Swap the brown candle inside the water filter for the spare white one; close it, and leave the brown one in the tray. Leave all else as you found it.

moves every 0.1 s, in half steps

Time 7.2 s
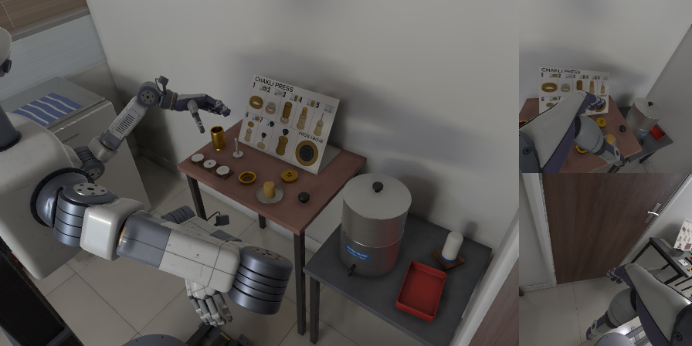C540 R457713383526596505520500402096t515488623i521606624m504606625r487607622l472604602e486643348 L447667517562562452434508425096t515512623i521394624m504394625r487393622l472396602e338688497

hold
B504500496
B513500486
B526500472
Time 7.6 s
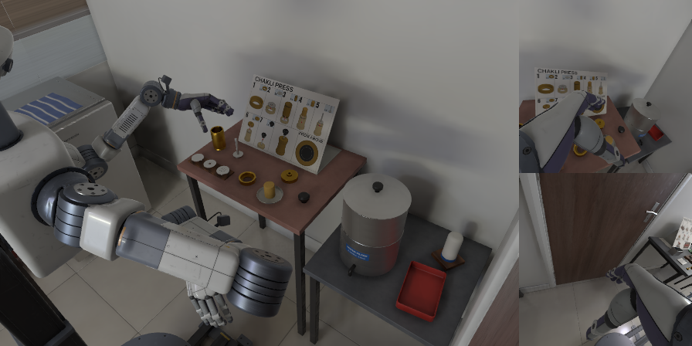C540 R458713382527596505517500401096t515488623i521606624m504606625r487607622l472604602e487643347 L452667517561561450432509427096t515512623i521394624m504394625r487393622l472396602e341688499

B539501458
B549502447
B557504439
B562508434
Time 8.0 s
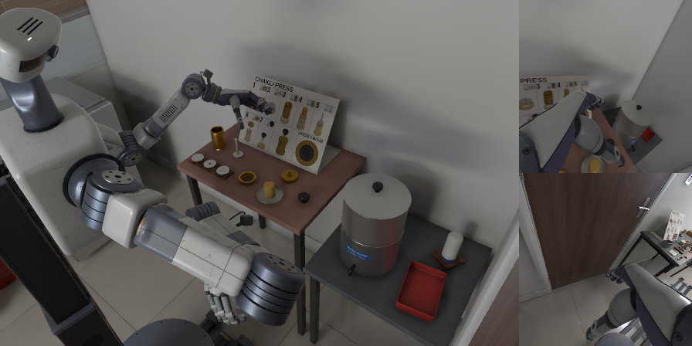C540 R468713383527596501503500400096t515488623i521606624m504606625r487607622l472604602e490643343 L481667517553562442423508437096t515512623i521394624m504394625r487393622l472396602e369688515

B562511434
B559513436
B554515440
B545515448
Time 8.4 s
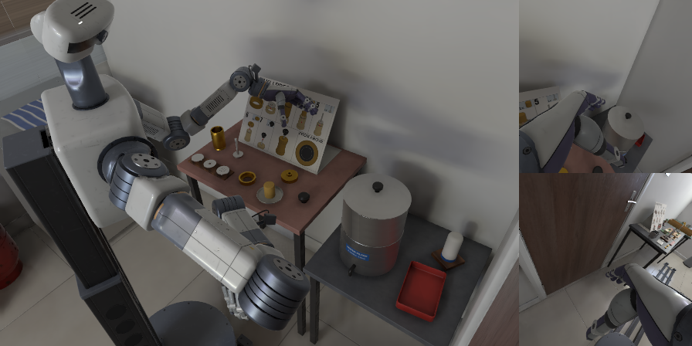C540 R478713385526596495482500402096t515488623i521606624m504606625r487607622l472604602e491643341 L520668513540562432411508455096t515512623i521394624m504394625r487393622l472396602e406688533

B534513460
B523510472
B511505487
hold
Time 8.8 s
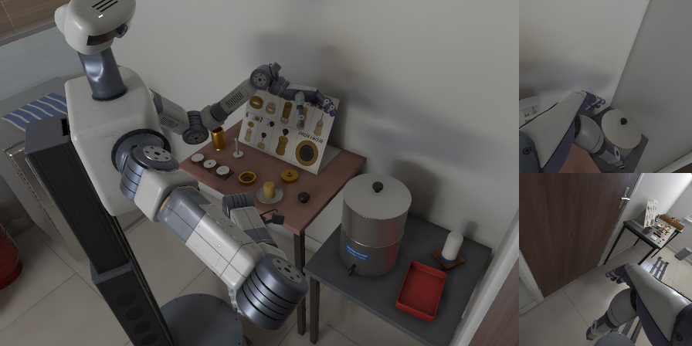C540 R480713386525596493475500403096t515488623i521606624m504606625r487607622l472604602e490643341 L531668511535562429408508462096t515512623i521394624m504394625r487393622l472396602e423688540

hold
hold
hold
hold
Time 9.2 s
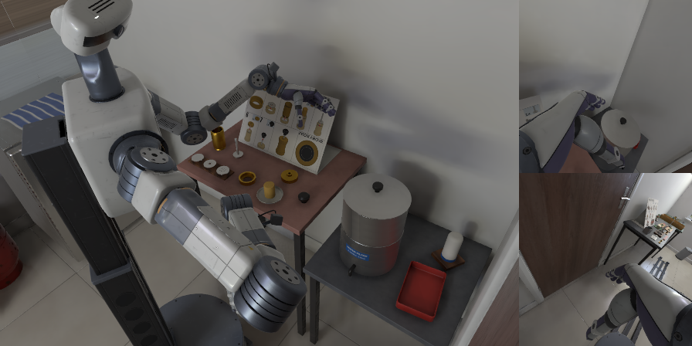C540 R480713385526596493475500403096t515488623i521606624m504606625r487607622l472604602e490643341 L530667510535562430408508461096t515512623i521394624m504394625r487393622l472396602e422688540

hold
Ri499500500m500490500r500497501
Ri497500500m500466493r500476499l501488505
Ri495500500m501445471r501442481l504457504
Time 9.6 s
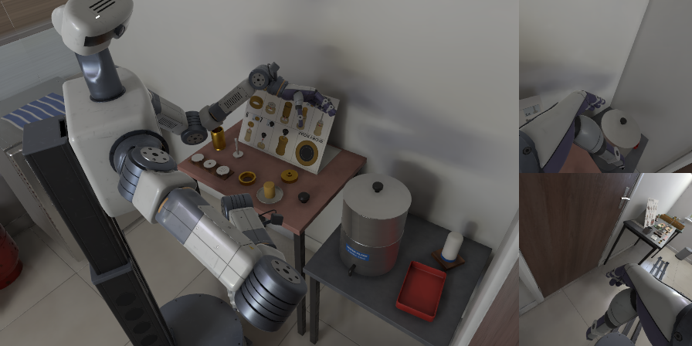C540 R480713385526596493475500403091t515488623i519606624m504581622r487589622l473596606e490643341 L530667510535562429408508461096t515512623i521394624m504394625r487393622l472396602e422688540

Ri495500500m502452457r502441455l507438480
Rm501474462r502464451l505451456
Rr502490468l503479458
Rm501498493r501499489l500499476
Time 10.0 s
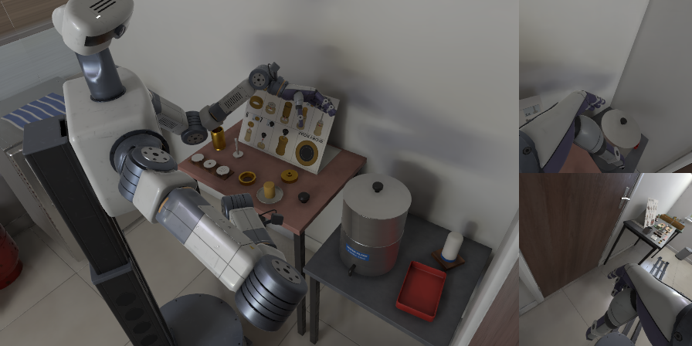C540 R480713385526596493475500403072t515488623i515605624m506543579r490540571l478538565e490643341 L530667511535562429408508461096t515512623i521394624m504394625r487393622l472396602e422688540

Rm501500495l501500495
Rr500500496l501501497
hold
Rl500501498
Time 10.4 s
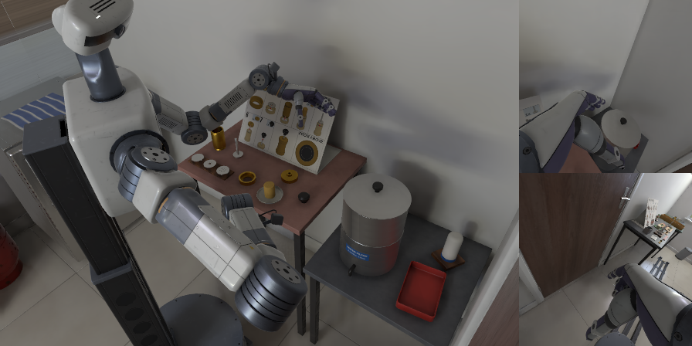C540 R480713385526596493475500403072t515488623i515605624m507544575r490540567l479539560e490643341 L530667511535562429408508461096t515512623i521394624m504394625r487393622l472396602e422688540

hold
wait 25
R498502500500502502500
R499504502501506504500
R497506505503510503500
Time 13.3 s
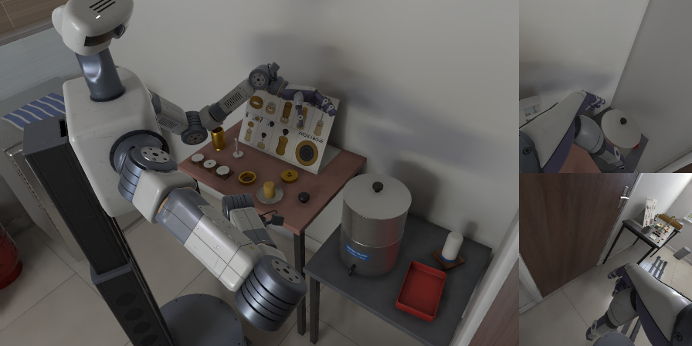C540 R480714386524597493473500404072t515488623i515605624m507544575r490540567l479539560e490643341 L530667511535562429408508461096t515512623i521394624m504394625r487393622l472396602e422688540

R495508505503512505500
R494508508504516507500e493510498
R492510510504520509500
R491510513507524511500
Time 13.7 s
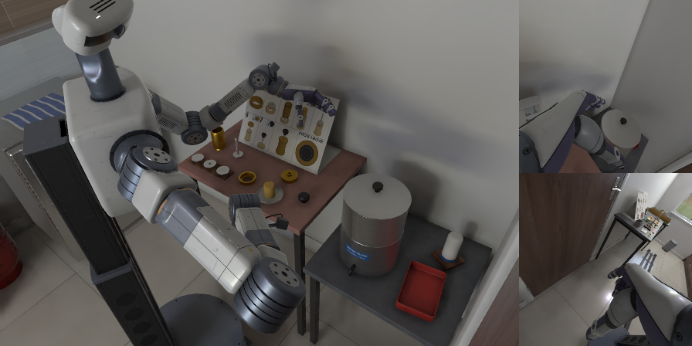C540 R478715387519598493462501407072t515488623i515605624m507544575r490540567l479539560e490645341 L530667511535562429408508461096t515512623i521394624m504394625r487393622l472396602e422688540

R492510517507526513500e495506497
R491508523510530514500e493508496
R488508528510534516500e493510496
R489504532511538518500e491512496
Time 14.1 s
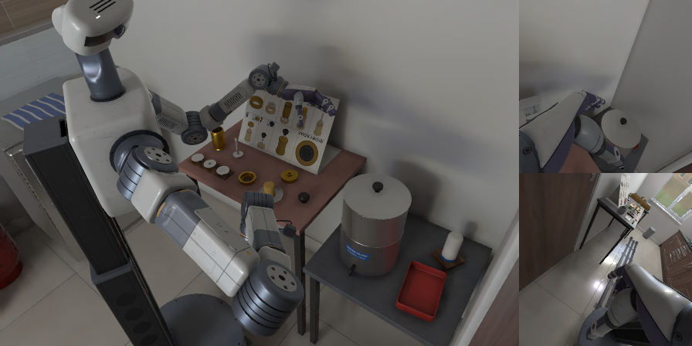C540 R476717392508600496443502418072t515488623i515605624m507544575r490540567l479539560e489646340 L530667511535562429408508461096t515512623i521394624m504394625r487393622l472396602e422688540

R491502537513542519500e490510494
R494496543516546521500e490506492
R500490549516550523500e490508494
R504484557518554524500e486512493
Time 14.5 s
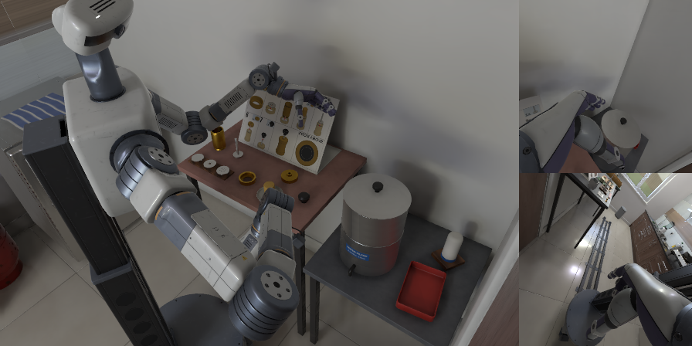C540 R474717400495600505422499437072t515488623i515605624m507544575r490540567l479539560e487648339 L530667511535562429408508461096t515512623i521394624m504394625r487393622l472396602e422688540

R512476563520558524500e485512491
R521466565521560526500e485510489
R532454568524564529500e485506489
R545442571527566532500e483508490
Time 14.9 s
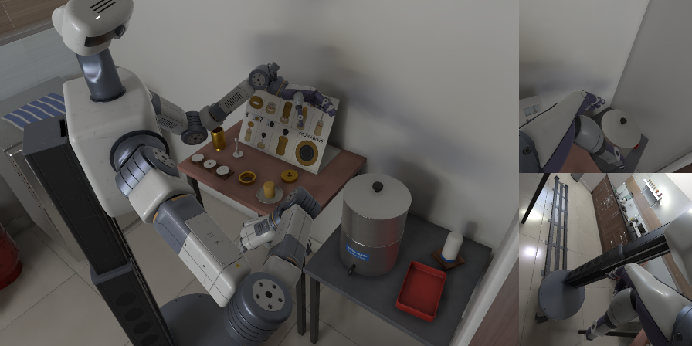C540 R477709416481594527403486481072t515488623i515605624m507544575r490540567l479539560e484651338 L530667511535562429408508461096t515512623i521394624m504394625r487393622l472396602e422688540

R560430567529568534500e481510490
R576418563530570536500e481510488
R594406553532572537500e480506486
R611392538536574538500e478506485
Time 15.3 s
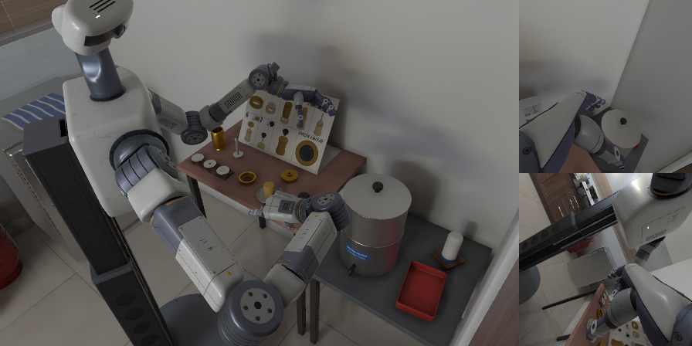C540 R490694429479583552408465519072t515488623i515605624m507544575r490540567l479539560e480653336 L530667511535562429408508461096t515512623i521394624m504394625r487393622l472396602e422688540

R629376519541576541500e475506484
R644362499546576544500e478504485
R662350480550578543500e482498486
R675340466552582543500
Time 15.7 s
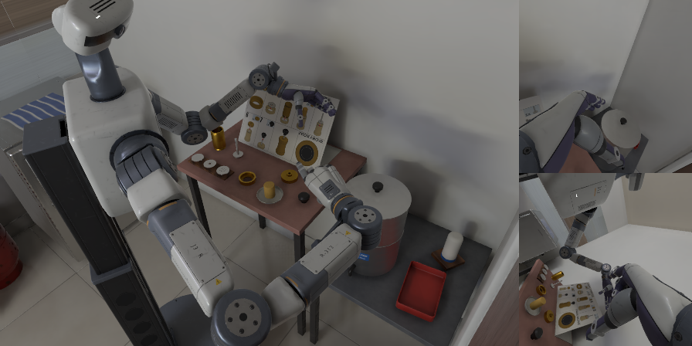C540 R523662432498554584449427546072t515488623i515605624m507544575r490540567l479539560e476653333 L530667511535562429408508461096t515512623i521394624m504394625r487393622l472396602e422688540

R667350468549578539500e496490493
R642380481537568534500e506488499
R616408495526558529500e513484503
R598430504517552525500e516482504
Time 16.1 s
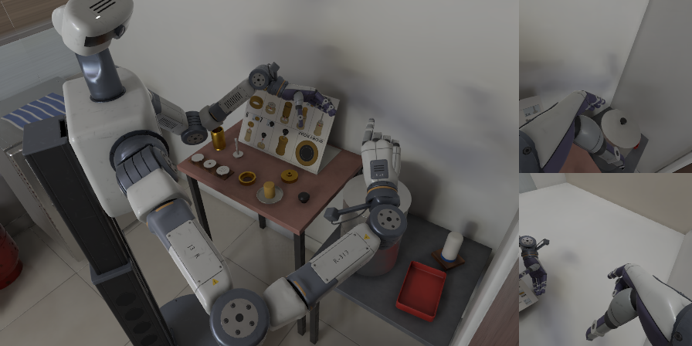C540 R553637428528534590489408538072t515488623i515605624m507544575r490540567l479539560e477650332 L530667510535562430408508461096t515512623i521394624m504394625r487393622l472396602e422688540

R585444510510548524500e518480506
R572458509506546525500e518480506
R563466505504544524500e517476504
R556474500502544524500
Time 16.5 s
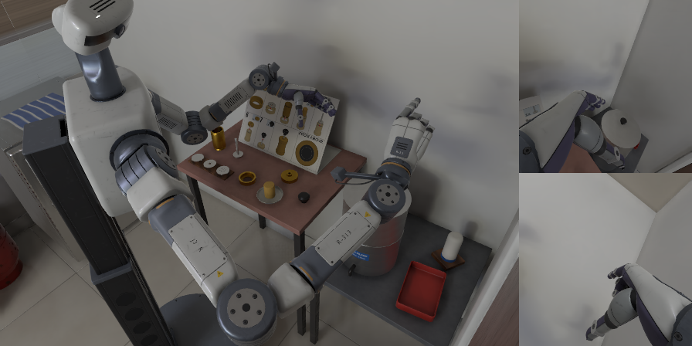C540 R573625428553536577521407529072t515488623i515605624m507544575r490540567l479539560e481645333 L530667511535562430408508461096t515512623i521394624m504394625r487393622l472396602e422688540

R550482494500542525500
R542488487498540525500
R534492481498540523500
R527498475498540523500
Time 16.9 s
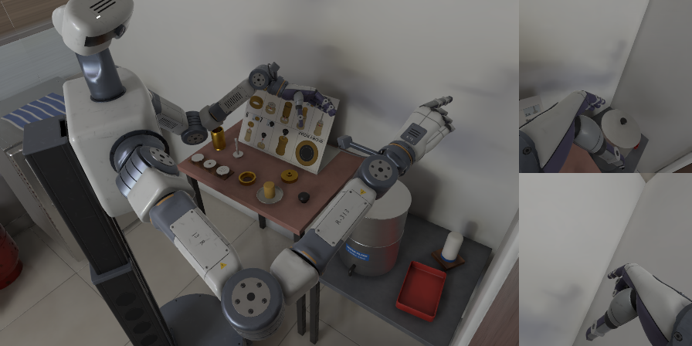C540 R583622424565547560545413519072t515488623i515605624m507544575r490540567l479539560e484640334 L530667511535562430408508461096t515512623i521394624m504394625r487393622l472396602e422688540

R521502470496538526500
R516506465496538524500e506472499
R509508463496536524500e506476500
R502510460496534524500e504478499
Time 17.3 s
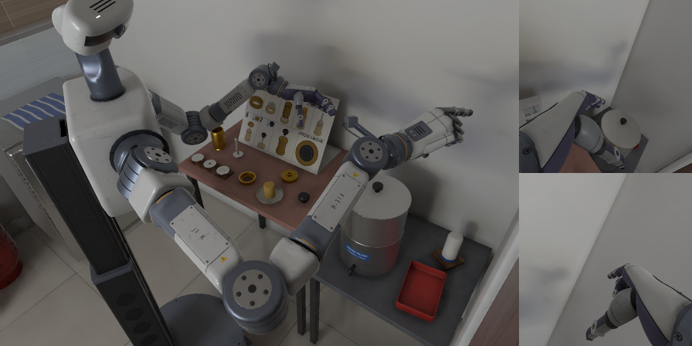C540 R586624416570560540563423506072t515488623i515605624m507544575r490540567l479539560e485635334 L530667511535562429408508461096t515512623i521394624m504394625r487393622l472396602e422688540

R496512460495532522500e504480501
R492512459495532520500e501478498
R487514458495530520500e502482500
R485512458495528520500e502482500
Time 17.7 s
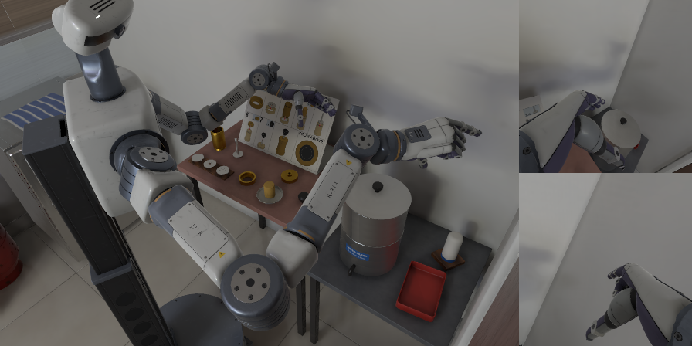C540 R585627407566571522574433492072t515488623i515605624m507544575r490540567l479539560e486631334 L530667511535562429408508461096t515512623i521394624m504394625r487393622l472396602e422688540

R484512461494528518500e502486500
R481512464494526518500e502486500
R479512466494522516500e500486498
R480508468493520514500
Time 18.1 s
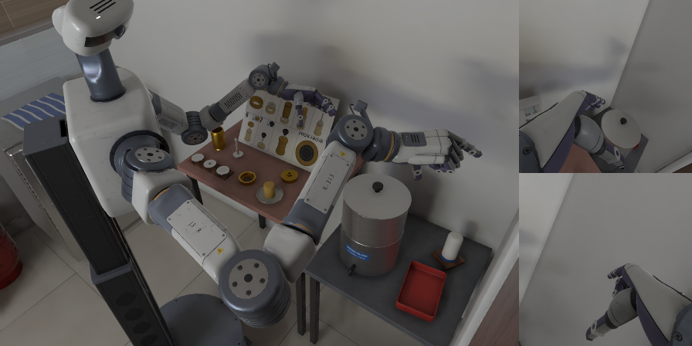C540 R580630398560580507579443481072t515488623i515605624m507544575r490540567l479539560e485628333 L530667511535562429408508461096t515512623i521394624m504394625r487393622l472396602e422688540

R481508472495518514500
R481508474497516511500
R482506478496514509500
R485504481496512507500e500488498
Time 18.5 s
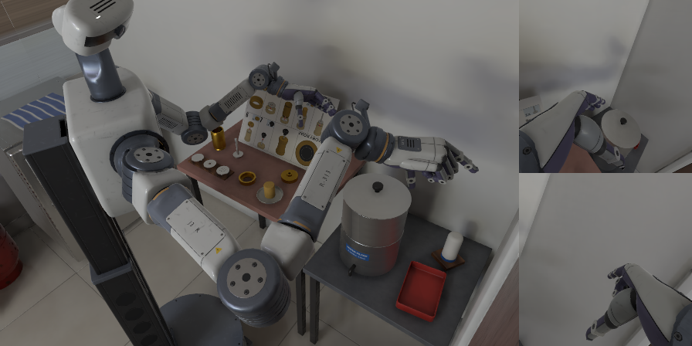C540 R576632392553585498581448472072t515488623i515605624m507544575r490540567l479539560e485627333 L530667511535562429408508461096t515512623i521394624m504394625r487393622l472396602e422688540

R488504486498510507500
R491502490497508505500
R493502496
R498500499
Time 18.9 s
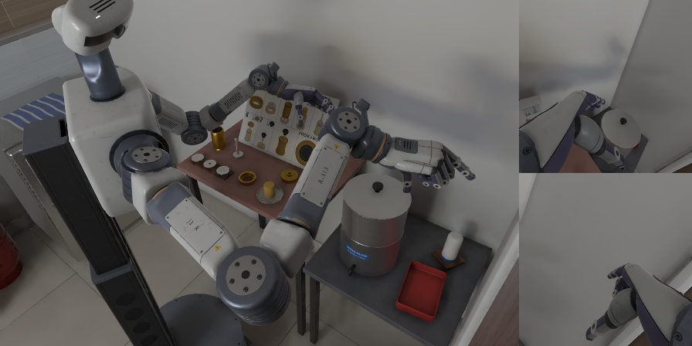C540 R574632390550586494581451469072t515488623i515605624m507544575r490540567l479539560e485626333 L530667511535562429408508461096t515512623i521394624m504394625r487393622l472396602e422688540

R500500498500500502500
hold
hold
hold
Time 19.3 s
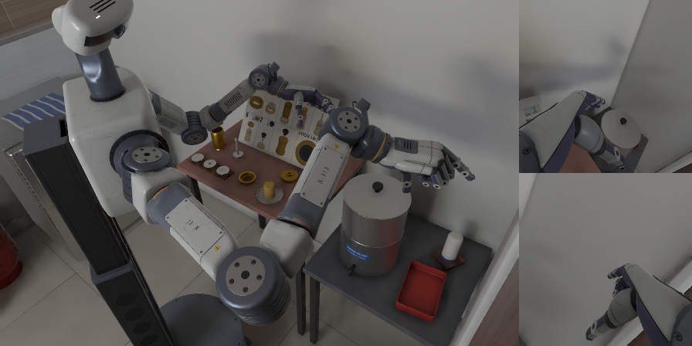C540 R574632390549587494582451469072t515488623i515605624m507544575r490540567l479539560e485626333 L530667511535562429408508461096t515512623i521394624m504394625r487393622l472396602e422688540

L511488493502498501500t500491501i500509501m500509500r500510500l500507504
L525474483505494503500t500489501i500512501m500512500r500512500l500509505
L541458473506492507500t500486501i500513500m500512500r500512500l501509504e557464496
L551448464509490510500t500488500i500511500m500512500r500512500l501510504e569440512
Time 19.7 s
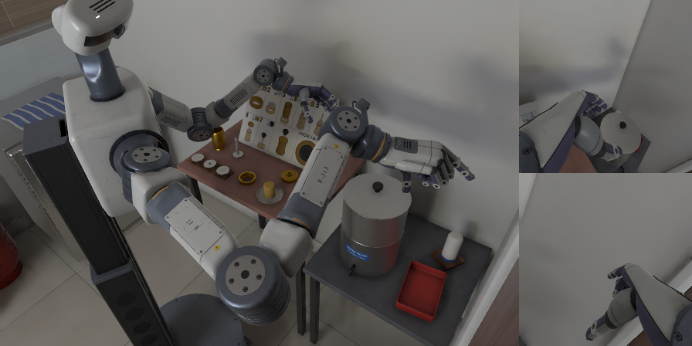C540 R574632390549587494582451469072t515488623i515605624m507544575r490540567l479539560e485626333 L536661507536565433410506458076t515499625i521409625m504407625r487406622l472406607e429684539

L563434457511488512500i500505500m500507500r500507500e582412523
L569428454513484511500t500489500i500506500r500507500l500507502e586388524
L571422453513484511500t500496500i500504500m500504500r500504500e589374509
L572420451513484511500t500488500i500507500m500504500l500502500e589378477
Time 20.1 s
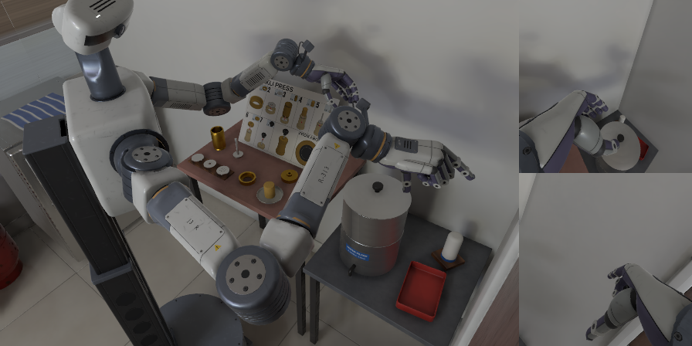C540 R574632390549587494582451469072t515488623i515605624m507544575r490540567l479539560e485626333 L550646498536574443414503449059t515489624i521416625m504414625r488415622l473414610e447662543

L574422450514484513500t501475496i500514499m500509499e585388446
L572424449514484513500t500502500i500499500m500502500r500501500e577390429
L564432453511486512500i500495500e559384438
L554442462510488508500e543386448
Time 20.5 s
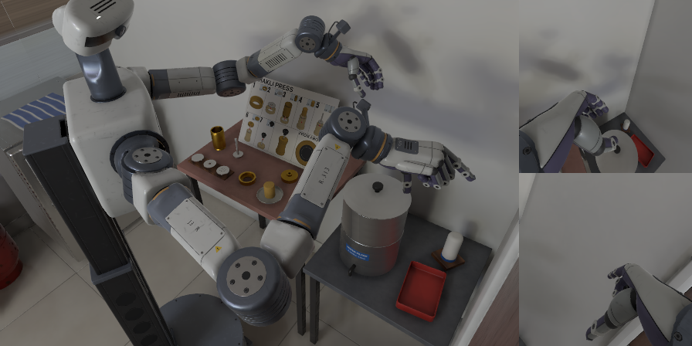C540 R574632390549587494582451469072t515488623i515605624m507544575r490540567l479539560e485626333 L565632488535582454420500440053t515486625i521418625m504417625r488416622l473414610e462638530

L541454475508490506500i500498500e525404459
L529468482505492503500e515428469
L514484490502496501500t500501500
L505496497
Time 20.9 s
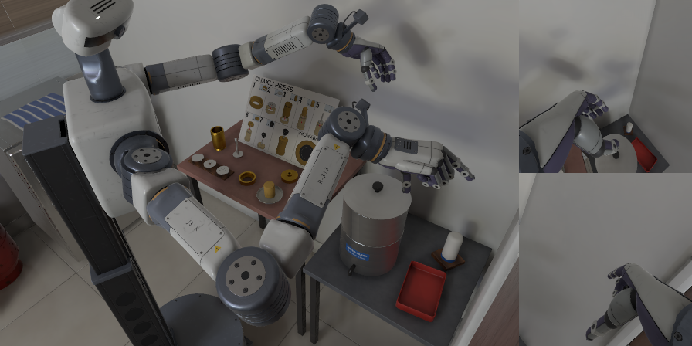C540 R574632390549587494582451469072t515488623i515605624m507544575r490540567l479539560e485626333 L570626485534584458423500437057t515489625i521417625m504417625r488416622l473414610e466623524

hold
hold
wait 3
L500500500
hold
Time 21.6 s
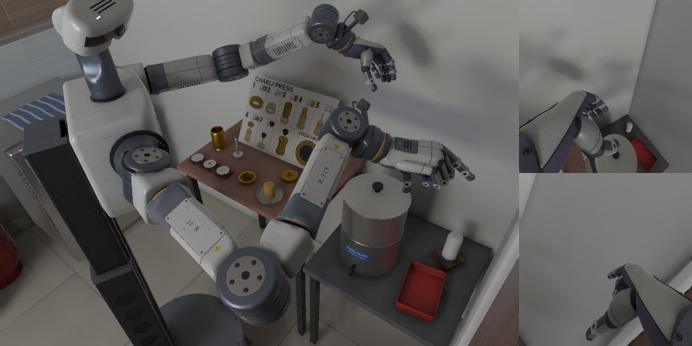C540 R574632390549587494582451469072t515488623i515605624m507544575r490540567l479539560e485626333 L570626485535584458423500437057t515489625i521417625m504417625r488416622l473414610e466623523

hold
R500504500 L500504500
R500512500e500510500 L500512500e500512500
R500522500e500520500 L500520500e500522500
R500528500e500530500 L500528500e500530500
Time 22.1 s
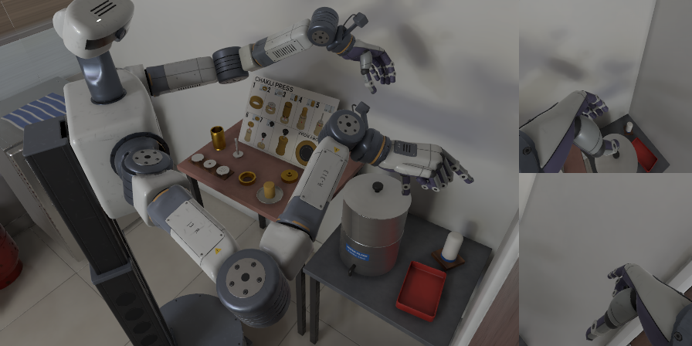C540 R573634390549587494582451469072t515488623i515605624m507544575r490540567l479539560e485628333 L570628485535584458423500437057t515489625i521417625m504417625r488416622l473414610e466625523

R502534500e500536500 L500536500e500536500
R500544500e500542500 L500544500e500542500
R500550500e500546500 L500550500e500548502
R500556500e498548499 L500556500e499552502
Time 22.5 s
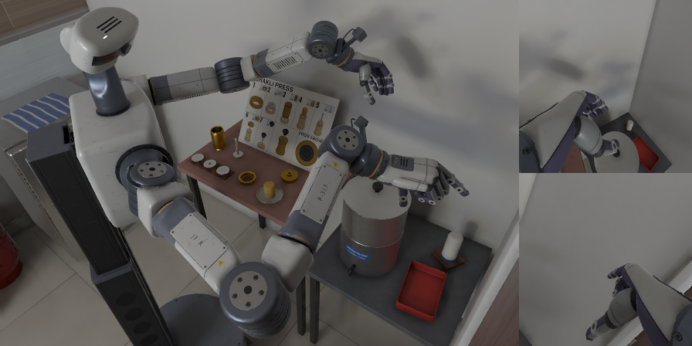C540 R574642390549587494582451469072t515488623i515605624m507544575r490540567l479539560e485637333 L570636485535584458423500437057t515489625i521417625m504417625r488416622l473414610e466634524

R500548500e500542500 L500548500e500546500
R500542500e500538500 L500540500e500540500
R500538500e500538500 L500538500e500538500
R500538500e500540500 L500540500e500540500
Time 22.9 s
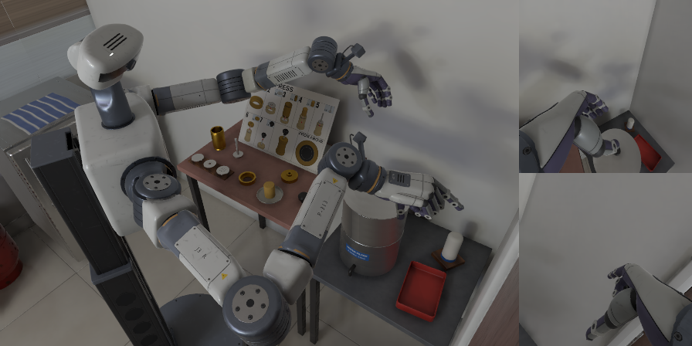C540 R574652390549587494582451469072t515488623i515605624m507544575r490540567l479539560e485645333 L570646485535584458423500437057t515489625i521417625m504417625r488416622l473414610e466643524

R500540500e500542500 L500542500e500542500
R500540500e500542500 L500540500e500540500
R500540500e500540500 L500538500e500538500
R500538500e500538500 L500536500e500538500
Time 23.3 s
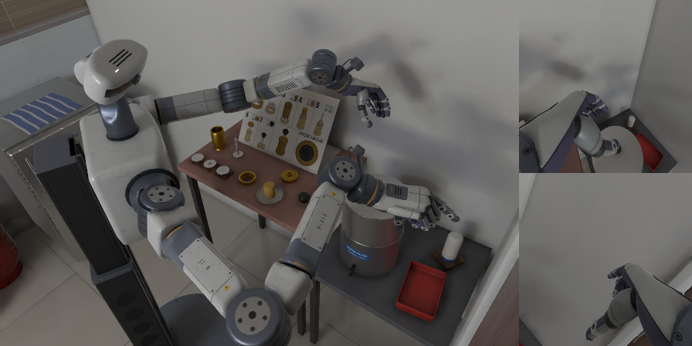C540 R574661390549587494582451469072t515488623i515605624m507544575r490540567l479539560e485654333 L570655485535584458423500437057t515489625i521417625m504417625r488416622l473414610e466652524

R500538500e500540500 L500538500e500540498
R500538500e500538500 L500540500e500538500
R500536500e500534500 L500538500e500536500
R500532500e500532500 L500534500e500532500
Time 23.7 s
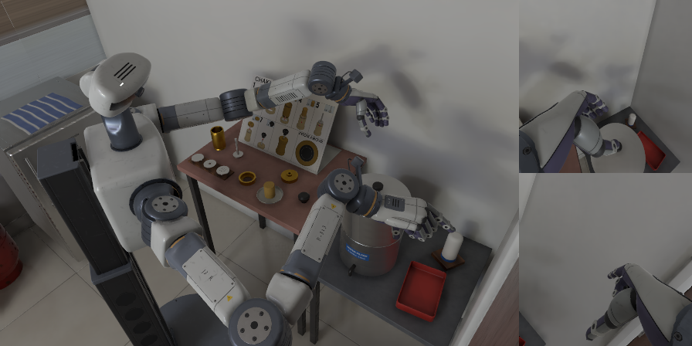C540 R574670390549587494582451469072t515488623i515605624m507544575r490540567l479539560e485662333 L570664485535584458423500437057t515489625i521417625m504417625r488416622l473414610e466660524

R500528500e500530500 L500528498e500528500
R500528500e500528500 L500528498e500528500
R500530500e500528500 L500528500e500530500
R500532500e500532500 L500532500e500532500
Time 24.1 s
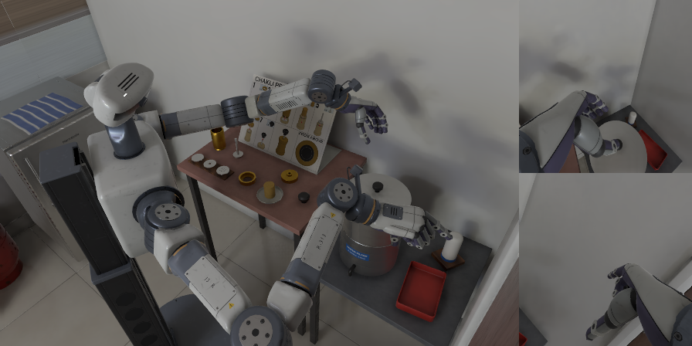C540 R574675390549587494582451469072t515488623i515605624m507544575r490540567l479539560e485668333 L570669485535584458423500437057t515489625i521417625m504417625r488416622l473414610e466666524

R500530500e500534500 L500532500e502532500
R500534500e500536502 L500534500e502536500
R500538500e500536500 L500536500e500536500
R500534500e500534500 L500534500e500532500
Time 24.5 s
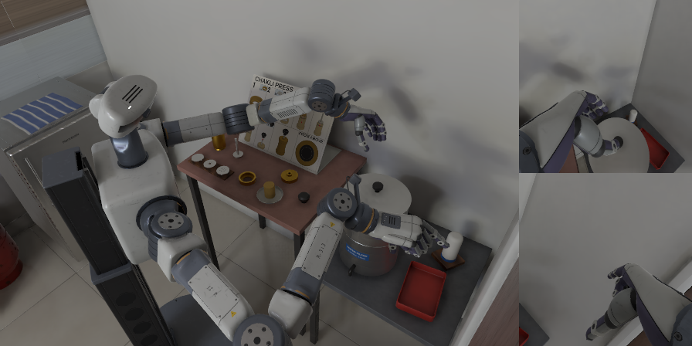C540 R574683390549587494582451469072t515488623i515605624m507544575r490540567l479539560e485675333 L570677485535584458422500437057t515489625i521417625m504417625r488416622l473414610e466673524

R500534500e500532500 L500534502e500532502
R500534500e500534500 L500534500e500534500
R500538500e500538500 L500538500e500538500
R500538500e500540500 L500538500e500538500
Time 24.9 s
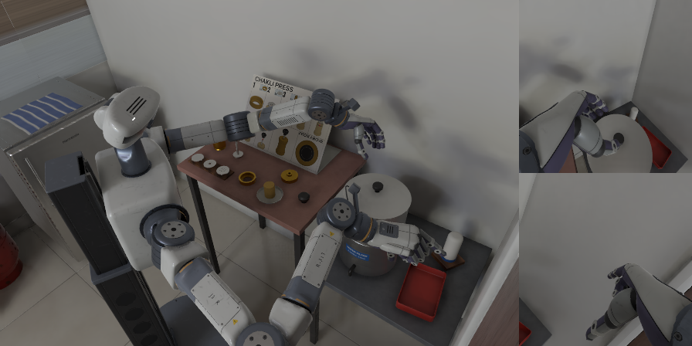C540 R574690390549587494582451469072t515488623i515605624m507544575r490540567l479539560e485683333 L570684485535584458423500437057t515489625i521417625m504417625r488416622l473414610e466681524

R500538500e500538500 L500538500e500538500
R500536500e500536500 L500536500e500536500
R500536500e500536500 L500536500e500536500
R500536500e500536500 L500534500e500536500
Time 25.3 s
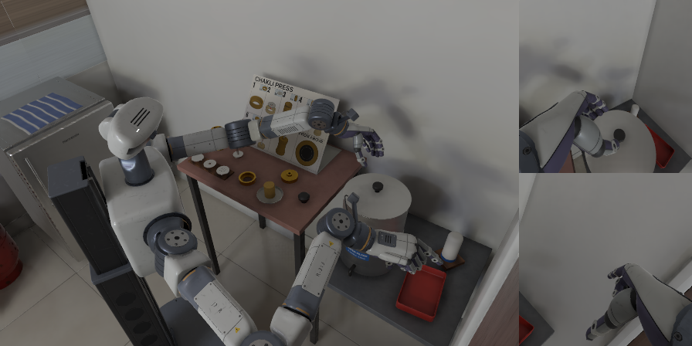C540 R574699390549587494582451469072t515488623i515605624m507544575r490540567l479539560e485691333 L570693485535584458423500437057t515489625i521417625m504417625r488416622l473414610e466688524

R500536500e500536500 L500536500e500536500
R500536500e500536500 L500536500e500536500
R500532500e502536501 L500532500e500534498
R500526500e503536503 L500526500e501532498
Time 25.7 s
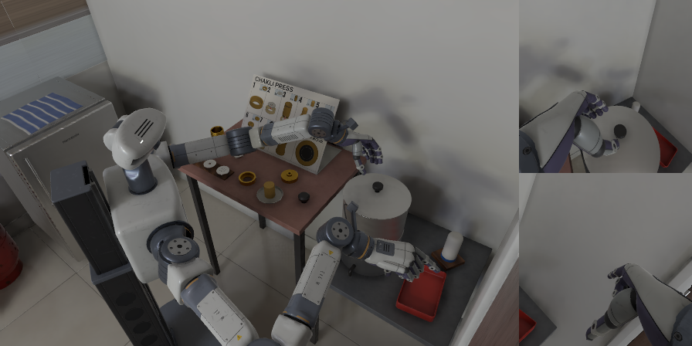C540 R574706390549587494582451469072t515488623i515605624m507544575r490540567l479539560e485698333 L570700485535584458423500437057t515489625i521417625m504417625r488416622l473414610e466696524

R500516500e502526501 L500516500e501520498
R500508500 L500506500
hold
hold
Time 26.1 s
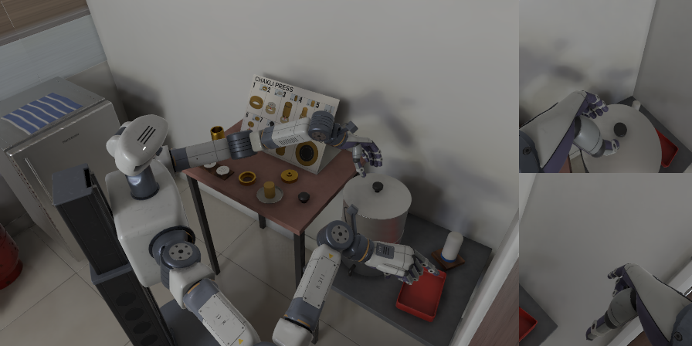C540 R574708390549587494582451469072t515488623i515605624m507544575r490540567l479539560e485702333 L570702485535584458422500437057t515489625i521417625m504417625r488416622l473414610e466698523

hold
hold
hold
hold
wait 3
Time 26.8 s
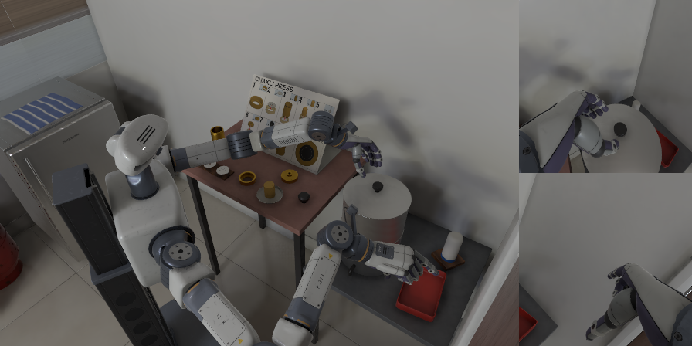C540 R574708390549587494582451469072t515488623i515605624m507544575r490540567l479539560e485702333 L570702485535584458422500437057t515489625i521417625m504417625r488416622l473414610e466699523

L510524489t500496500i500505500m500505500r500505500l500504500e501500498
L518544481t500495500e503496495
Re500496498 L521550476i500505500m500505500r500505500l500503500e502494491
L517544479t500496500i500505500m500505500r500505500l500503500e503496489
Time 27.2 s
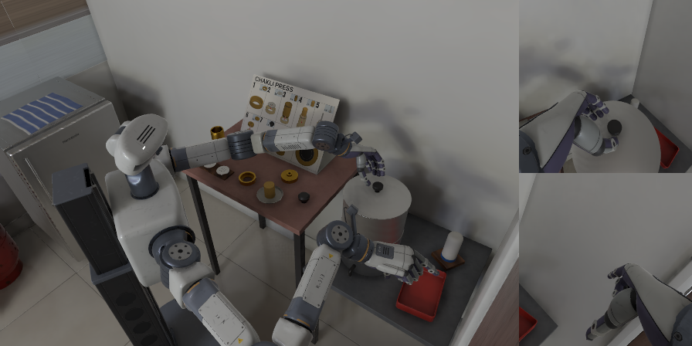C540 R574708390549587494582451469072t515488623i515605624m507544575r490540567l479539560e485701333 L573710481534584458423500437048t515485625i521422625m504422625r488421622l473418610e467698522

L512536483t500496500i500505500m500505500r500505500l500503500e503496489
L509524487t500496500i500505500m500505500r500505500l500503500e504494491
L506514492t500496500i500505500m500505500r500505500l500503500e502498493
L503508495t500496500i500505500m500505500r500505500l500503500e501496498
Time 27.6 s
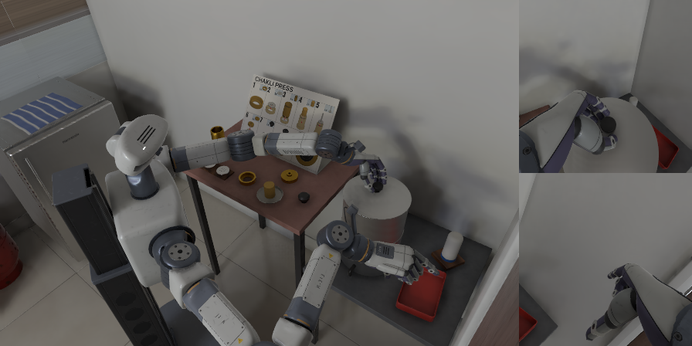C540 R574708390549587494582451469072t515488623i515605624m507544575r490540567l479539560e485701333 L575715479534584458422500437036t515480625i521429625m504429625r488428622l473422610e467697520

Lt500496500i500505500m500505500r500505500l500503500e502498500
Lt500495500i500505500m500505500r500505500l500503500
Lt500495500i500500499m500505500r500505500l500503500
Lt500498500i500499500m500503500r500505500l500503500
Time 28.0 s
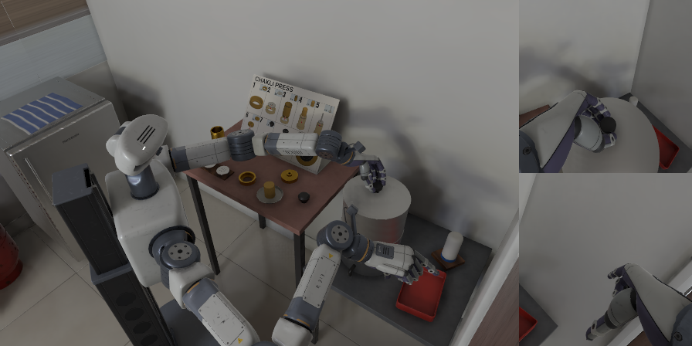C540 R574708390549587494582451469072t515488623i515605624m507544575r490540567l479539560e485701333 L575715479535584458423500437029t515476625i521432625m504433626r488434622l473426610e467697521

L500502500t500490498i500506499m500503499r500505500l500511500
Lt501480494i500512498m500506497r500502500
Lt502479494
Lt502479494i499511497m500507497r500501500l500504500
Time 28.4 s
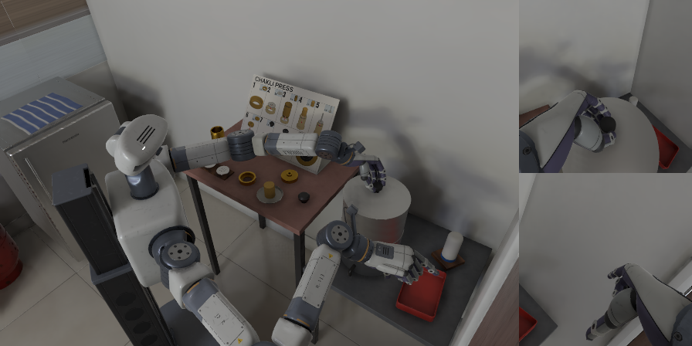C540 R574708390549587494582451469072t515488623i515605624m507544575r490540567l479539560e485701333 L575715478535584458422500437026t515474624i521433625m504434625r488437622l472436610e467697521

hold
Li499512497
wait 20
Rt500501501i500498501 L502498500t501480494r499500501
Rt500512502i500483502 L502486500e500482498
